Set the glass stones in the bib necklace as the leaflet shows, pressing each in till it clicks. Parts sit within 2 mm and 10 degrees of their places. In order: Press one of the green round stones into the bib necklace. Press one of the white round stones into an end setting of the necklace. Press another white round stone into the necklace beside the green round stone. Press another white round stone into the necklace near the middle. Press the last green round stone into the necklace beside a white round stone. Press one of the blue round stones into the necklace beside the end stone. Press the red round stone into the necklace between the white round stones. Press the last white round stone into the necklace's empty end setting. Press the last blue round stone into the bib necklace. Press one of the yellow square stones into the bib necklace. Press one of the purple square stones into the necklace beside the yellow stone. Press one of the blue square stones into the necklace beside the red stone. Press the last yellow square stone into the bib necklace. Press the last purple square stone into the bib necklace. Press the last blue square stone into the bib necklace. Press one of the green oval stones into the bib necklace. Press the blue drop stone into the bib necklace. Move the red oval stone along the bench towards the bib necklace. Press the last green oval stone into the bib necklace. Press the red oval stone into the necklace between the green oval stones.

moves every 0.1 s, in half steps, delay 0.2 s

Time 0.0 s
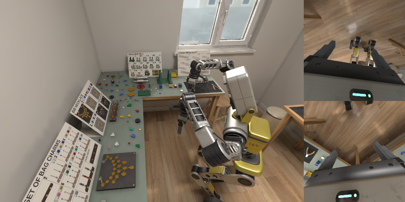C539 R572656469500600500452500412110e637615496 L545667394500600500547500588110e560626325

hold
R500496500 L500496500
R500486500e500486500 L500486500e500486500
R500472500e500470500 L500472500e500470500
R500460500e500458500 L500460500e500460500
R500452500e499456498 L500452500e501456502
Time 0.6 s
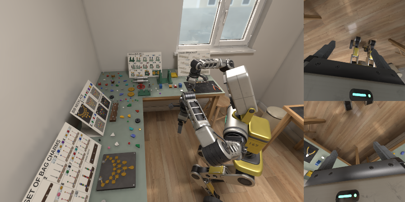C539 R572654469500600500452500412110e637614496 L545665394500600500547500588110e560625325

R500448500e499456498 L500448500e501454502
R500452500e500456500 L500452500e500456500
R500454500e500456500 L500454500e500456500
R500456500e500456500 L500456500e500456500
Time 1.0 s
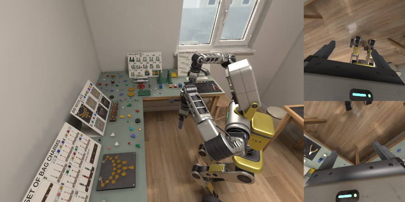C539 R572644469500600500452500412110e637605495 L545655394500600500547500588110e560616325

R500458500e500456500 L500458500e500456500
R500458500e500456500 L500458500e500456500
R500456500e500456500 L500456500e500456500
R500456500e500456500 L500456500e500456500
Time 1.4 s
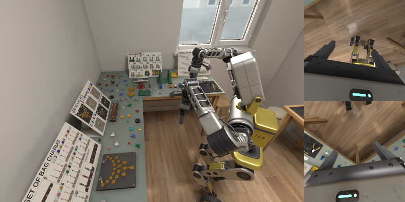C539 R572634469500600500452500412110e637596495 L545646394500600500547500588110e560607325

R500458500e500458500 L500458500e500458500
R500460500e500460500 L500460500e500460500
R500464500e501460502 L500464500e500462500
R500474500e501462504 L500474500e498464497
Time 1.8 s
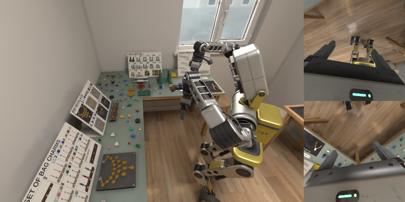C539 R572625469500600500452500412110e637586495 L545636394500600500547500588110e560597325

R500488500e501478504 L500488500e499478498
hold
hold
hold
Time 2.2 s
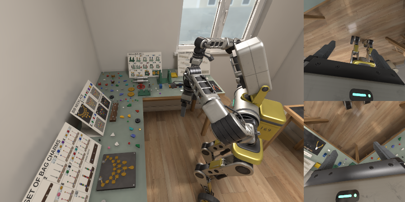C539 R572621469500600500452500412110e637579496 L545632394500600500547500588110e560590325

hold
L486520500500506500460
L466544500500514500460
L446572500500522500460
L433590499500528500460
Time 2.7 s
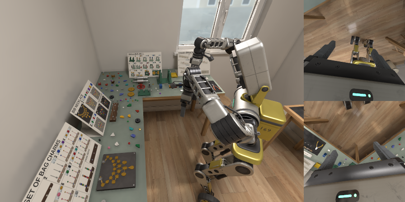C539 R572621469500600500452500412110e637580496 L544633394500600500549500587108e559591325

L427600501500530500460e466540507
L424602500500530500485e468538510
L424600500501530502500e466546514
L424600500501530502500e463558514
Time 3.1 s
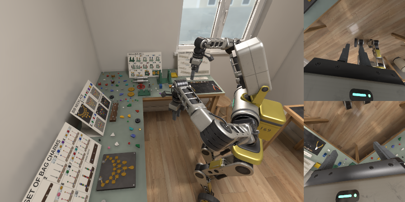C539 R572621469500600500452500412110e637579496 L531651394500600500564500577028e552599325

L424600500501520502500
L427600501
L430594501
L435584502
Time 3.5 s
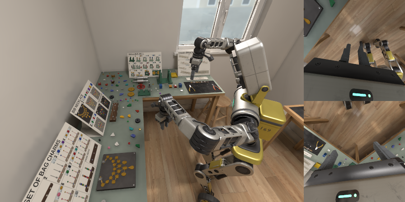C539 R572621469500600500452500412110e637579496 L515673394500600500578500563024e545610329

L450566502
L464546501
L481522501
L494506502500500500500e499496508
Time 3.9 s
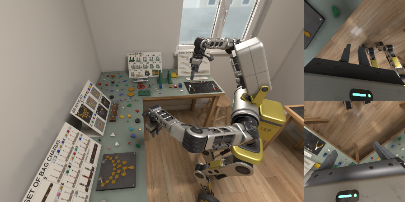C539 R572621469500600500452500412110e637579496 L502691394500600500578500562024e539619335

hold
hold
hold
B507500498
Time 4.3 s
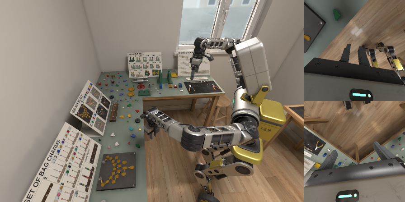C539 R572621469500600500452500412110e637579496 L499694394500600500578500562024e539619337

B518500494
B532500489
B544499485
B553499481
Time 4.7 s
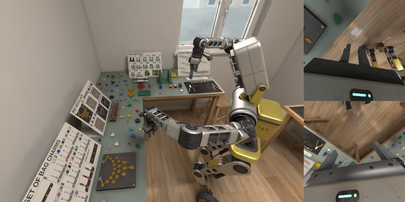C539 R569620471500600500451500413110e635579497 L495693398500600500579500561024e535619339

B560499479
B564499478
B565499478
R501500502 B562499478
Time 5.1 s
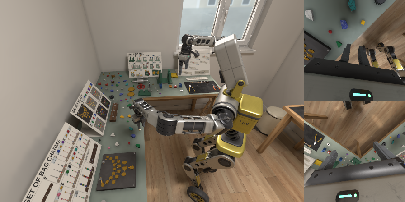C539 R553621487500600500446500416110e622579508 L475693418500600500582500557024e514619355

B557499480
B550499482
B540499486
B528499490
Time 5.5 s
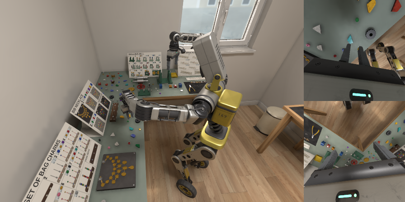C539 R536621506500600500441500419110e606580523 L454694442500600500586500552024e488619377

R502498496 B515500495
R502498496
hold
hold
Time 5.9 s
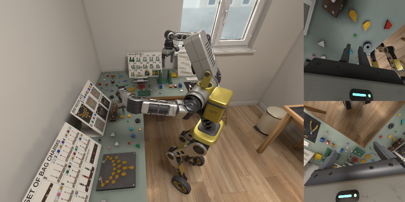C539 R529621514500600500439500421110e598579531 L446694452500600500587500549024e476619389

hold
hold
hold
hold
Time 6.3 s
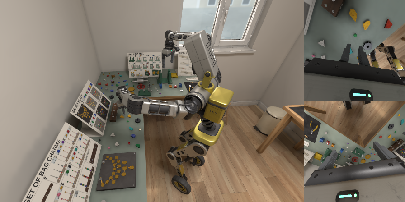C539 R530621514500600500439500421110e599579531 L446694451500600500587500549024e477619389

L501514502500486500500e497512500
L501528504500470500500e494526502
L502548506500454500500e493528510
L500560507500448500500
L502558506500464500500
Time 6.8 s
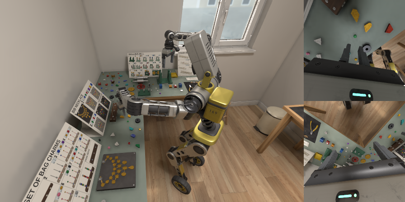C539 R530621514500600500439500421110e598579531 L446697452500600500579500561024e476622389

L501546502
L500526500
L500508500
hold
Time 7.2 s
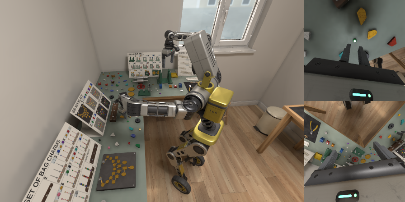C539 R530621514500600500439500421110e598579531 L447709453500600500564500577024e475627392

hold
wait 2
L498510501
L497522502498500501500
L496536505
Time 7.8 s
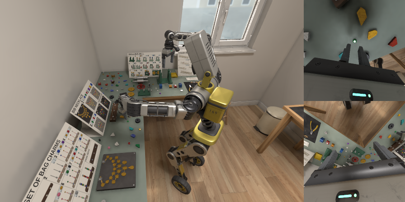C539 R530621514500600500439500421110e598579531 L447709453500600500564500576024e475627392

L496544505
L497538502
L500526500
L500512500
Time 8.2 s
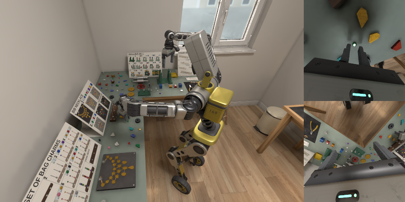C539 R530621514500600500439500421110e598579531 L446716454500600499564501577024e474631395

hold
hold
hold
L500500500
L500504500
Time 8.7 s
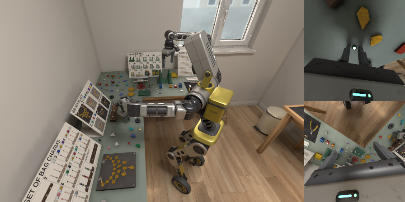C539 R530621514500600500439500421110e598579531 L446719454500600499564501576024e474633395

L500506500502500499500
L500506500e501494502
L500506500e501494504
L500504500e499500506
L500506500e500504500
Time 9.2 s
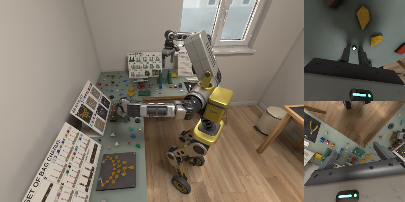C539 R530621514500600500439500421110e598579531 L446720454500600500564500577024e474633396

L500506500
L500506500
L500508500
L500512500
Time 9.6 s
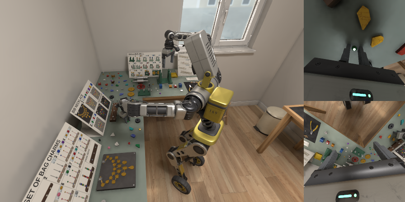C539 R530620514500600500439500421110e598579531 L446721454500600500564500576024e474633396

L500500500
hold
hold
hold
hold
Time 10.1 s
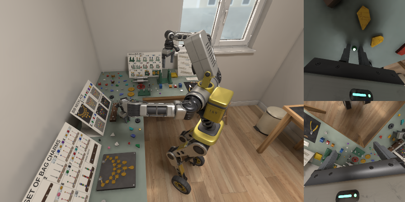C539 R530621514500600500439500421110e598579531 L446721454500600500564500576024e474633396

hold
L500496500
L502494499
L500494500
hold
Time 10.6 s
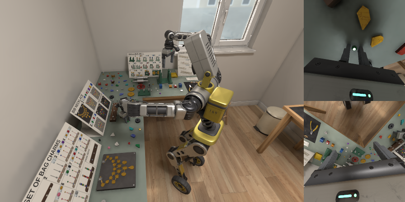C539 R530621514500600500439500421110e598579531 L446720454500600500564500576024e474633396

hold
hold
L500500500500500500476
hold
hold
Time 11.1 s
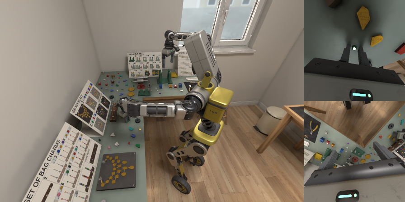C539 R530621514500600500439500421110e598579531 L446720454500600500564500576023e474633396

hold
L502486499
L502462499500498500500
L499430491500496500500
L497406478500494500500
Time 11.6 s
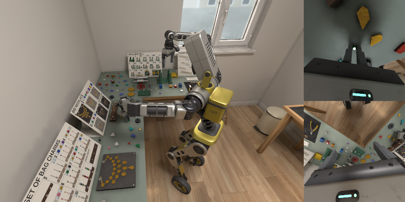C539 R530621514500600500439500421110e598579531 L446718454500600500564500576014e474632395

L494408447500492500500e513456439
L492438413499490498500e519484410
L487470386499490498500
L487490374500492500500
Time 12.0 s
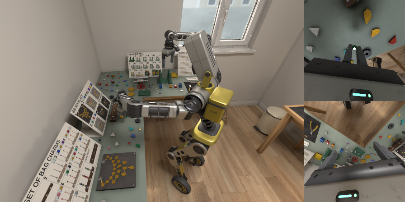C539 R530621514500600500439500421110e598579531 L445700446500600500560500580014e476624386

L487498374498492501500
L488500376498492501500
L488500376499492498500
L487500374499492498500
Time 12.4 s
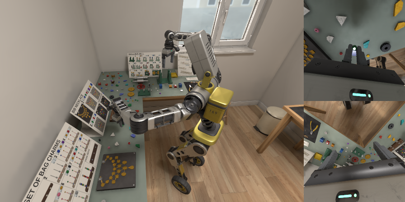C539 R530621514500600500439500421110e598579531 L442698420499600500555500583014e482627364

L487500374498490501500
L485500376498490501500
L485502376498492501500
L485506376499492498500
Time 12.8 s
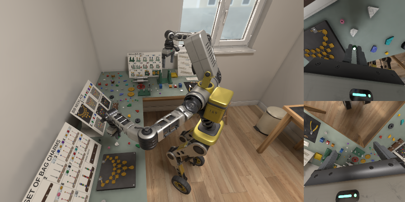C539 R530621514500600500439500421110e598579531 L440698393500600500549500587014e493634348

L489522388499492498500
L492546410498492501500
L494560440498492501500
L496558473
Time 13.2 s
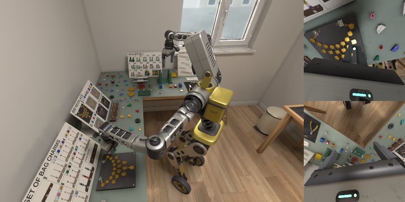C539 R530621514500600500439500421110e598579531 L437701368500600500544500590014e502639340

L498540494500498500500
L498518501
hold
hold
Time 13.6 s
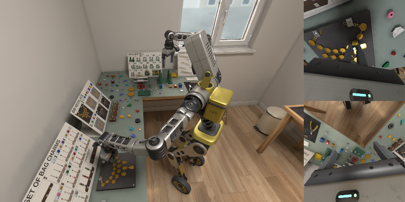C539 R530621514500600500439500421110e598579531 L437711363500600500542500591014e503639339

L496500505
L490502507500502500500
L490502507
hold
hold
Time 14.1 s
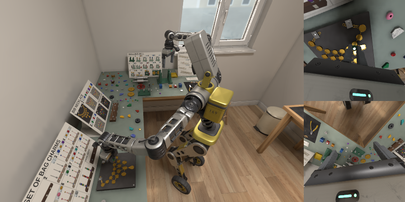C539 R530621514500600500439500421110e598579531 L436711364500600500542500591014e501639340

hold
L500506497501502502500
L500510497
L500512497
L500512500
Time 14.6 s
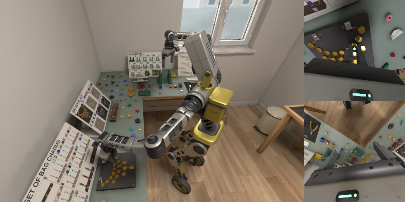C539 R530621514500600500439500421110e598579531 L435712364500600500543500590014e501639340

L500514500
L500516500
L500522500
L502530499
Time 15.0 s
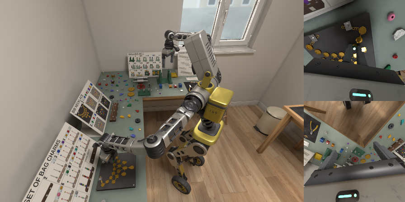C539 R530621514500600500439500421110e598579531 L435715364499600500543500590014e501639341

L500530497
hold
L502514499
L502504499
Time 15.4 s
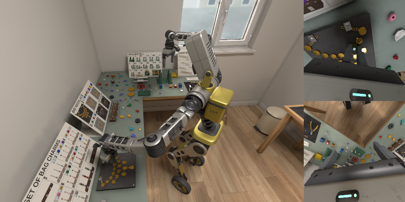C539 R530620514499600500439500421110e598579531 L435715364499600500543500590014e500638341

L502500499
hold
hold
hold
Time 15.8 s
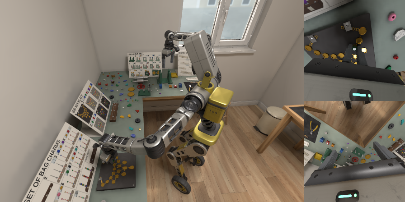C539 R530621514500600500439500421110e598580531 L435715364499600500543500590014e500639341

L502500499499500498510
hold
hold
hold
L498496501
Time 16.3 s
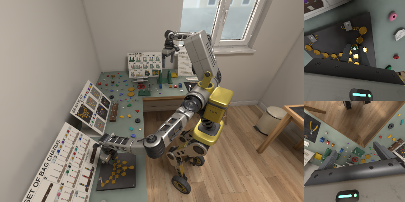C539 R530620514500600500439500421110e598579531 L435715364500600500543500590024e500639341

L498474501
L499446506
L508424529
L517418559
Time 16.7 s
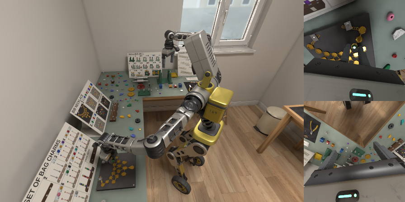C539 R530621514500600500439500421110e598579531 L435712364500600500543500590024e501639341

L529444592
L535476615500498500500
L540496624
L539500627500498497500
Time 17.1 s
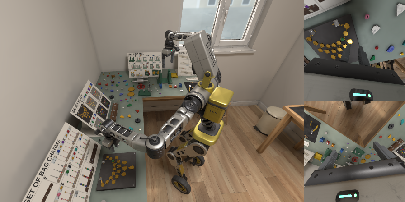C539 R530621514500600500439500421110e598579531 L440698378499600500543501590024e502638340

L539502627
L539502627e452476556
L538500625e450474565
L537500624500498500500e450474575
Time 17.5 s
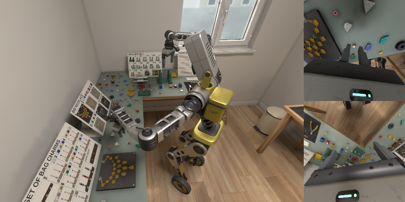C539 R530621514500600500439500421110e598579531 L448698405500600499542500591024e493635348

L536502616e455476579
L532500607
L526500585
L520500559
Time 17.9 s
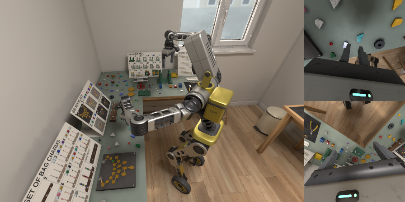C539 R530621514500600500439500421110e598579531 L455698431500600499541501591024e483630363

L509500530
hold
hold
hold
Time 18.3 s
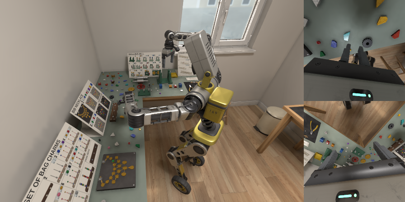C539 R530621514500600500439500421110e598579531 L459698442500600499541501591024e478628374

hold
B500500499
B504500492
B511500479
L500500503 B519499464
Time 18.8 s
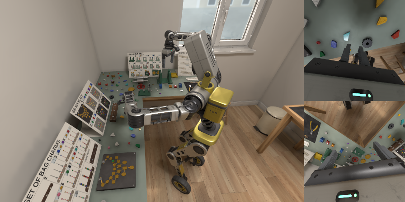C539 R530621514500600500439500421110e599579531 L459698442500600499541500591024e478628374

B526499450
R502500503 L501500504 B531498439
B535498431
B537498427
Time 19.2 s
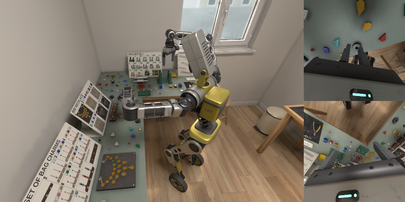C539 R532621524500600500432500427110e602579534 L455698459500600500550500587024e468628390

B538498426
B536497429
B533497435
B528498444
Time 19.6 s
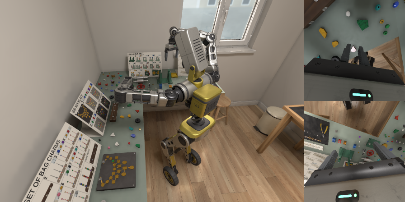C539 R541620545500600500418500443110e612579540 L451698498500600499567500574024e450628428

B522499456
R499500498 B515500470
R499500498 B508500485
R498500497 L498500497
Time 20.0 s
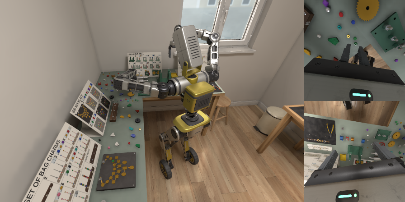C539 R552621561500600500409500457110e621579544 L455698529500600499578501562024e442628460

hold
hold
hold
L500500500
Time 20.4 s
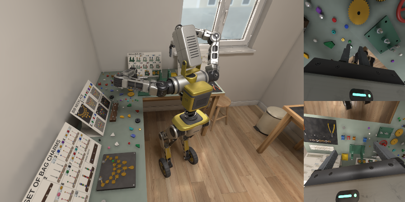C539 R553621563500600500408500460110e622579544 L456698534500600499580500560024e441628465

hold
hold
L522498514
L547498528
L580500543
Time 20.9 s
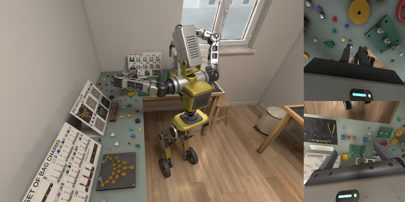C539 R553621563500600500408500460110e622579544 L456698534500600499580500560024e441628465

L602500553
L614500556e536486588
L612500557e544484589
L603498569
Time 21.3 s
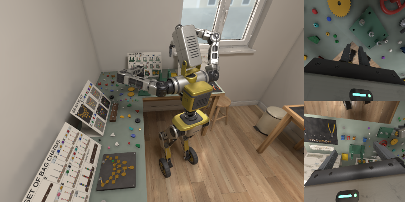C539 R553621563500600500408500460110e622579544 L474698543500600499580501560024e444627477

L592500584502498499500
L579502596
L569506600
L559522593
